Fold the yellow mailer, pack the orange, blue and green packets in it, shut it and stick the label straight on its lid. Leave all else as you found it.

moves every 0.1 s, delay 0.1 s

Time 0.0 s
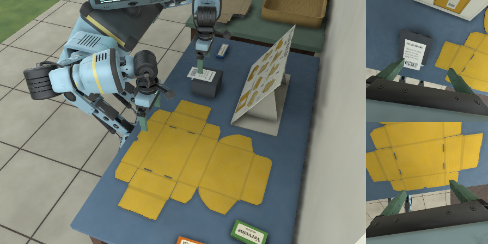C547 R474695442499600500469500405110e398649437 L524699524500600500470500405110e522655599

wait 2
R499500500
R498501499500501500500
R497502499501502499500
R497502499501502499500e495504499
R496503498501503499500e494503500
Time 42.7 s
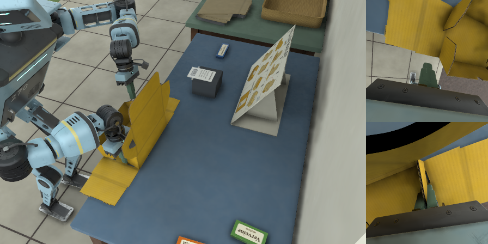C547 R447741430513599493449500414004e380681388 L445728504519594473462482409000e436675595

L474501463497497484500
L483502456497498487500
L492502456498499493500
L498501461
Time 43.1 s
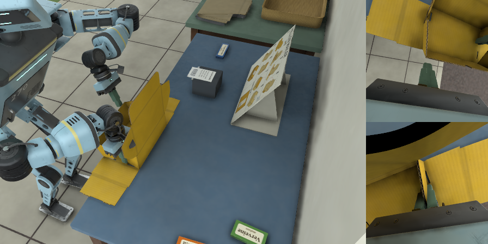C547 R447741430513599493449500414004e380681388 L434729488540586469461486409000e443679572

L505500468e503497467
L511499476
L515498484
L515499489
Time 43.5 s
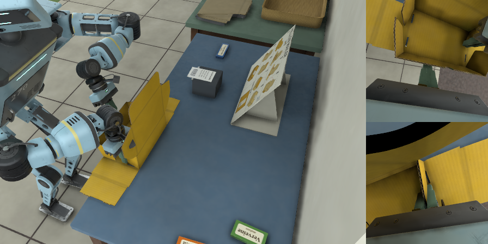C547 R447741430513599493449500414004e380681388 L437728475541586470461486409000e444677562

L510499494
R501514501500499500500 L505500498
R501514500496499494500
R501513500492499488500
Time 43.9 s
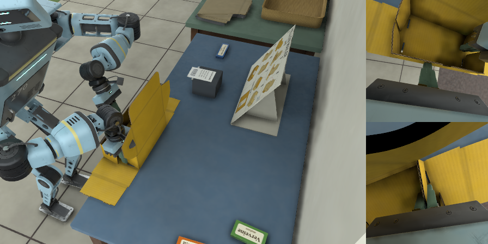C547 R448741430513599492449500414004e379681387 L439727473541586469461486409000e444677562

R501513500489498483505
R501513500491498485500e495503495 L502501503499500501500
R500513500495499492500e498502498 L501501520495501506500
L500501539490501511500
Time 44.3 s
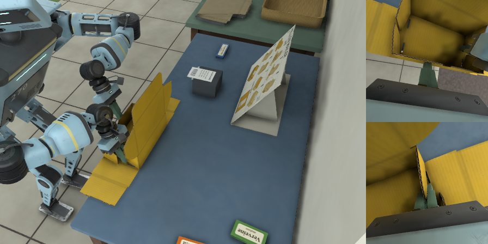C547 R448740430534592480450500414004e378680385 L439727475539586468461484409000e443678568

L506502547487500510500
L514504546487499505500
L518505544488498503500
L518506544488498503500
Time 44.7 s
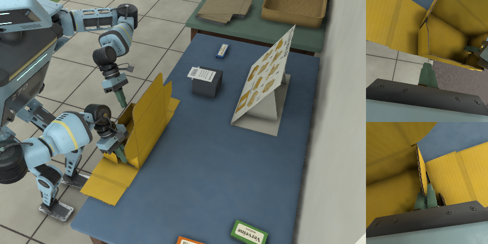C547 R448740430535592479450499413004e377680385 L443728495530583452465463414000e432682601

L518508544487498502500
L518512540488498502500
L514526526488498503500
L510540511488497503500e484509514
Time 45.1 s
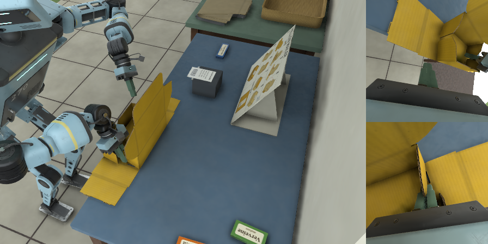C547 R448740430535591479450499413004e377680385 L450732513529573438469446422000e416683621

L508546501488497502500e495514502
L505544496488498502500
L502528496
L501510498498500501500
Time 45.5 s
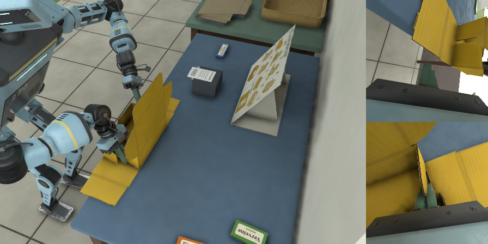C547 R448740430535591479450499413004e377680385 L452751514529563427474432431000e414689621

L501501498499500500500
hold
hold
R500514500500499500490 L516500492501499500500
